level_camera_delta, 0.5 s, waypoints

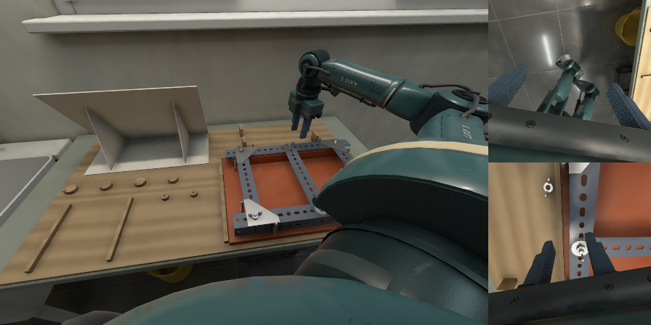R 184 358 540, 0 100 0, 36 0 -93, 42. L -441 192 -119, 0 100 1, 22 -1 98, 110. Base. Head -39 43. Camera 481, 0 68 73, 100 0 0

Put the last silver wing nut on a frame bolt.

R535503529500423500500 L500500500 B500500500
